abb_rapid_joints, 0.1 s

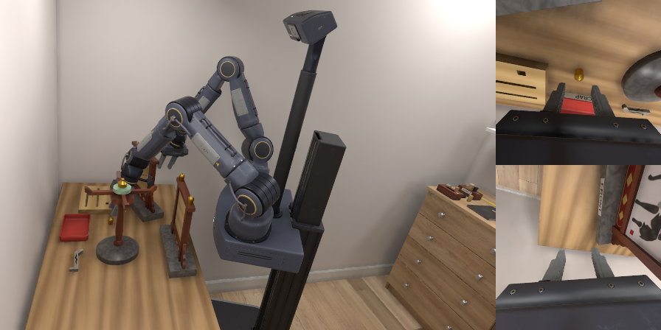R joints -17 32 -34 120 -11 12 46, 447 -283 143, 29 -6 -95, 71 68 18, 44. L joints -30 68 -10 82 -45 37 92, 560 14 66, 29 18 -94, -50 86 1, 44. Torso joints 571. Base. Camera 169 1124 817, -6 -92 -39, -98 -2 20
T_ROB_R: MoveAbsJ [-17.4,31.6,-33.9,119.6,-11.1,11.9,46.0], vmax, fine, tool0;
T_ROB_R: g_MoveTo 43.9;
T_ROB_L: MoveAbsJ [-30.5,68.1,-10.4,81.6,-44.9,36.7,91.8], vmax, fine, tool0;
T_ROB_L: g_MoveTo 43.6;
Set_torso [570.5];
Set_base [0.0,0.0,0.0];

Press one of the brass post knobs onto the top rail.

T_ROB_L: MoveAbsJ [-29.8,71.0,-11.3,80.2,-45.3,34.7,92.4], vmax, fine, tool0;
Set_base [-0.1,0.0,0.0];
